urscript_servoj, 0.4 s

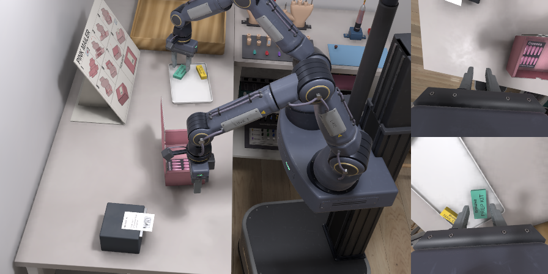R joints 3 42 -43 83 14 52 -101, 469 -465 40, 0 1 -100, 85 -53 0, 45. L joints -25 34 -28 89 -5 60 2, 507 206 136, 0 0 -100, -2 -100 0, 26. Torso joints 473. Base. Camera 705 1253 1393, -14 -69 -71, -99 15 5
servoj([0.0548, 0.7306, -0.7529, 1.4479, 0.2454, 0.9146, -1.7622]) # right
rq_move(151) # right
servoj([-0.4337, 0.5989, -0.4968, 1.5509, -0.0878, 1.0554, 0.0352]) # left
rq_move(194) # left
set_torso([0.473])
set_base([0.000, 0.000, 0.0000])

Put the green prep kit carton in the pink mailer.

servoj([0.0710, 0.7753, -0.7562, 1.4565, 0.2877, 0.8680, -1.7943]) # right
rq_move(165) # right
servoj([-0.4340, 0.5990, -0.4970, 1.5522, -0.0882, 1.0540, 0.0356]) # left
set_base([0.000, 0.000, -0.0002])
